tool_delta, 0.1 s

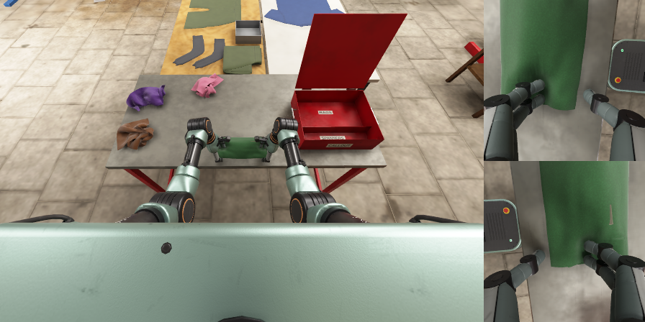R 106 757 427, -23 97 9, 2 -8 100, 54, tips 0 -36 146, 12 35 147, -12 35 147. L -100 757 427, 23 97 9, 2 9 -100, 54, tips 0 36 145, 12 -35 147, -12 -35 146. Base. Head 0 63. Camera 1637, 0 89 45, 100 0 0

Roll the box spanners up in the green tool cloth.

R500501501499501500472t500517496i500487497m500487497 L500499500500501500494t500496500i500505499m500504500 B500500500 E500500
